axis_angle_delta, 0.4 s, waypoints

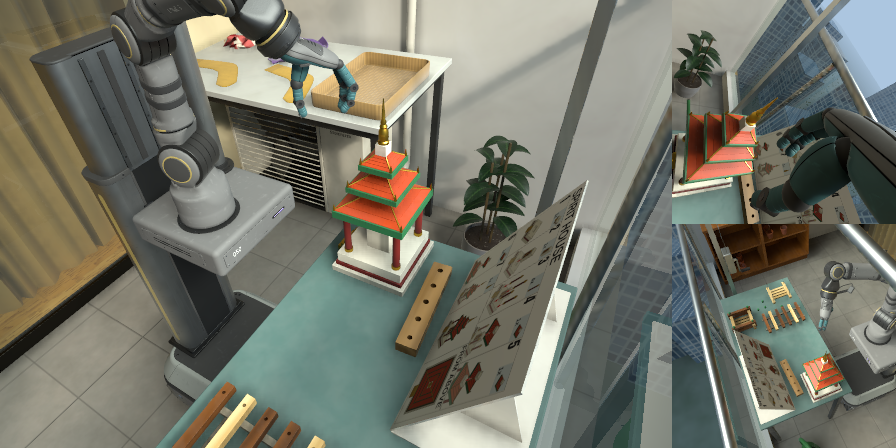R 422 8 409, -2 0 -100, 70 71 -1, 50, tips 13 8 105, 18 70 106, 4 71 106. Camera 784 -498 708, -44 62 -66, 85 52 -8

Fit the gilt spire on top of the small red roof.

done
